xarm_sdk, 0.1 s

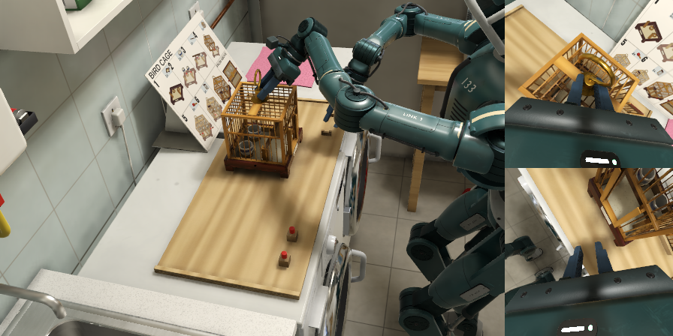R 446 -68 970, 37 37 -85, 92 -29 27, 24. L 632 -16 1079, 62 35 -70, 50 -87 1, 21. Base. Camera 220 1127 1852, 29 -70 -65, -95 -30 -9
right.set_servo_cartesian([446.1, -68.4, 969.5, 162.4, -26.4, 80.5])
right.set_gripper_position(182)
left.set_servo_cartesian([632.3, -15.8, 1079.1, 179.2, -45.3, 30.5])
left.set_gripper_position(161)
base.move(0.0, 0.0, 0.0)

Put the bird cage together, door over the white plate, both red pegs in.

right.set_servo_cartesian([446.2, -68.4, 969.4, 162.5, -26.4, 80.4])
left.set_servo_cartesian([632.2, -15.6, 1079.0, 179.1, -45.4, 30.6])
left.set_gripper_position(91)
base.move(-0.1, 0.2, 0.0)
